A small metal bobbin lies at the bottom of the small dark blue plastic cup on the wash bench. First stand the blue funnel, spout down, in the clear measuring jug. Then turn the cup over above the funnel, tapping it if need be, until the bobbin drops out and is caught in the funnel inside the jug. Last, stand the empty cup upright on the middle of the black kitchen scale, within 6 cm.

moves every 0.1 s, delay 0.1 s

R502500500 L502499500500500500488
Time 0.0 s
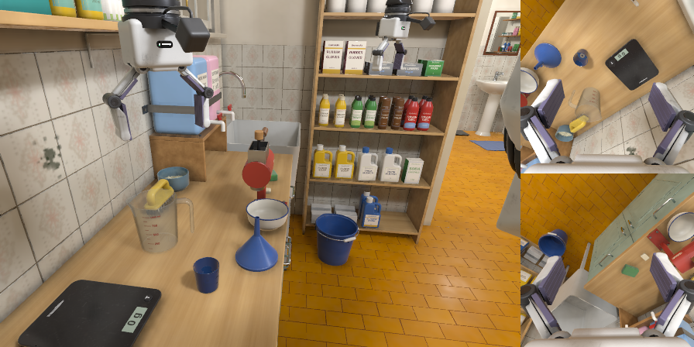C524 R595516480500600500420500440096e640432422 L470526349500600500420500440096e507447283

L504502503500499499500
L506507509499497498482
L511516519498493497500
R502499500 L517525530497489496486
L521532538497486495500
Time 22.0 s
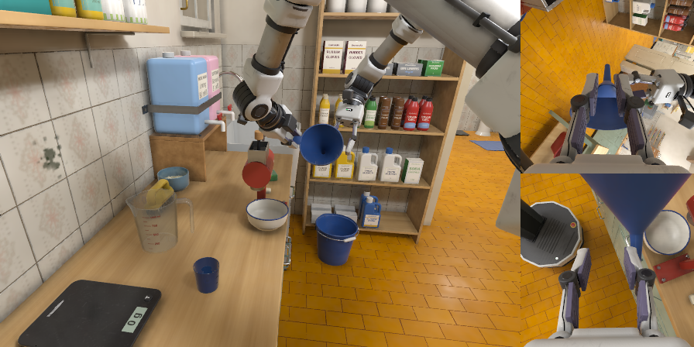C524 R562566458468575443411496545040e615468445 L522555447547555569519417553021e524460371

R511491501 L459477505500466483500
R510491503500499500500 L458479502500467482500
R508491503500499501500 L458482500500467481500
R506491504500499502500 L458486497500467481500
R504491504 L459489494500467481500
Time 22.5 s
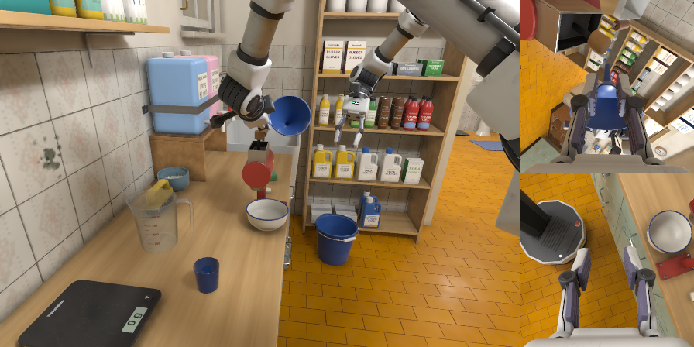C524 R566562459469575441409496542040e618465446 L501545449517546587463421549021e519456363

R503491505501501502500 L459493492499467481500
R502491505501502502500 L460496489498467480500
R500491505501503502500 L462500487497468481500
R498490506501503502500 L462503485496467481500
R496490507501503503500 L464507483495467480500
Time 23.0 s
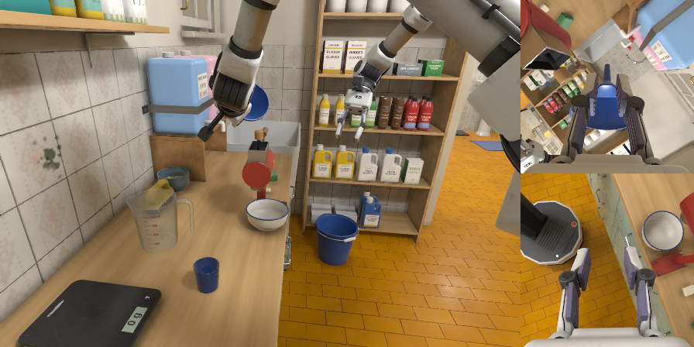C524 R567557462465575443411493545040e621463447 L481544445484548586420442518021e517454359

R495490508501504503500 L466510482495468480500
R495490509501505504500 L468513481494468480500
R494489509502505504500 L469516480492468480500
R494489510502505504500 L472517479490469479500
R494488510502505503500 L474518479489470479500
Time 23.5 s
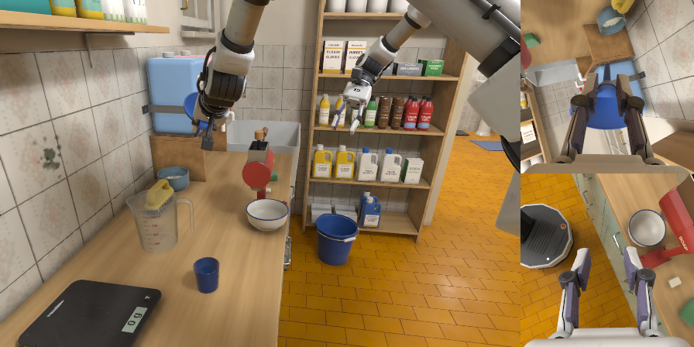C524 R563553467457574448415486551040e624461447 L463550436463566565407474474021e515455358

R496488510502504503500 L475517479488471478500
R497487509502504503500 L476515478487473477500
R498488508501503503500 L477510478486476478500
R500489506501502503500 L479506475486479480500
R502491505501501502500 L482502476488483484500
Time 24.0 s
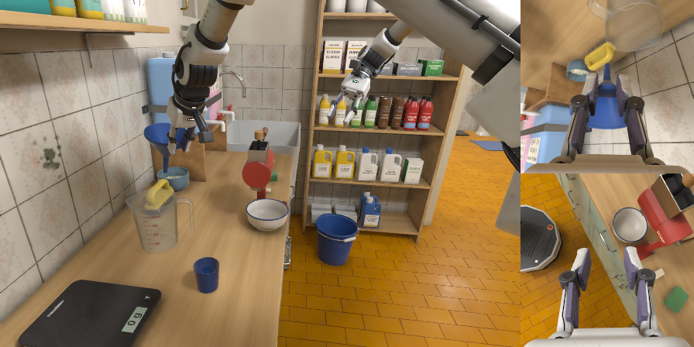C524 R561547472450573452419481556040e626459447 L451558425471590532423497437021e508463359

R503493503501501501500 L487499480491488488500
R502495501 L493498486494493493500
R502498500
L500499498499499500500
hold
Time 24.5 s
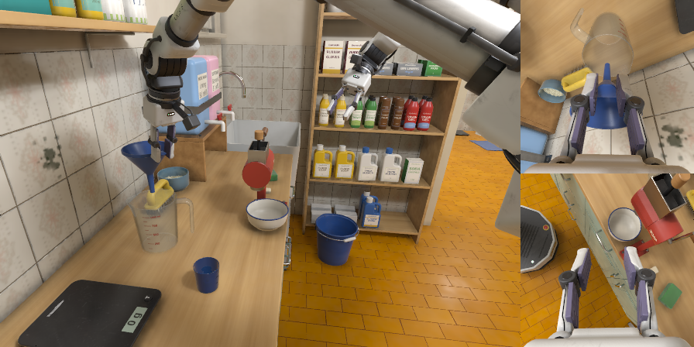C524 R561545474449572454420479556040e628458447 L446558418482597517433501426021e505468358

hold
R501499499 L502505499
L502513497501500501500
L502525497
L502535497502500501500
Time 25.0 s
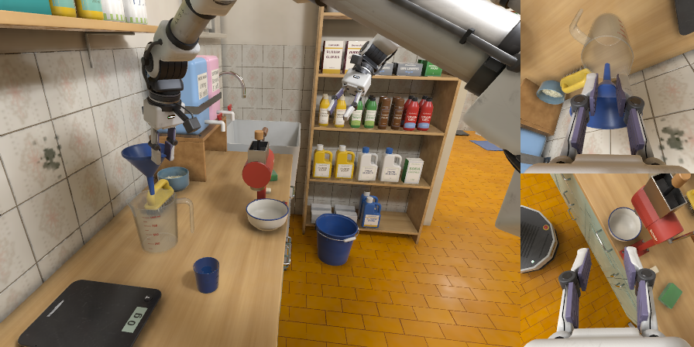C524 R562545474449572454420479556040e627458447 L446562418481597518433500426021e504470359

L502543497
L502545498
L502542498
L502537499
L502528498
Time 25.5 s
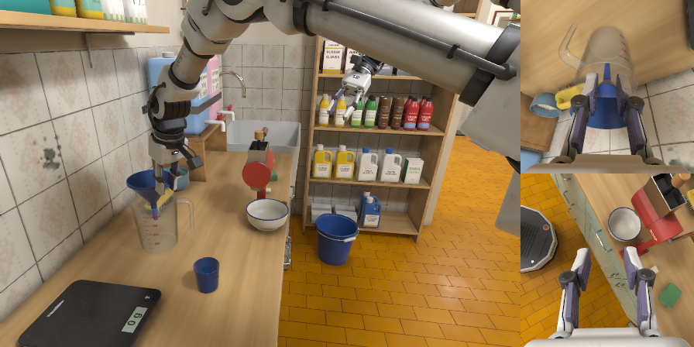C524 R561545474449572454420479556040e627458447 L446583417481596519433501426021e501482363

L502520499
L501511499
L502507499500500500517
hold
hold
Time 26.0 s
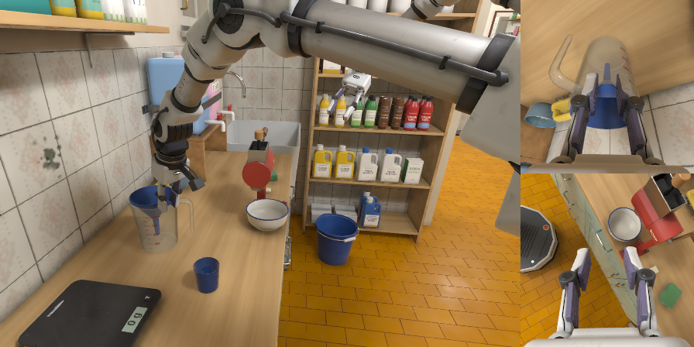C524 R561545474449572454420479556040e628458447 L446591417481596519433501426025e500487365

hold
hold
hold
L502493497500500500503
L505488495499501501517
L510484487497506502500
